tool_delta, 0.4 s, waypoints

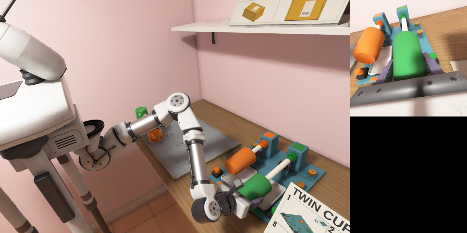R 176 612 487, 74 42 52, 58 0 -82, 70. Base. Camera 1508, -7 48 88, 99 15 0

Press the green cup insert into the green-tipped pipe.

R515500533500500500490 B500500500
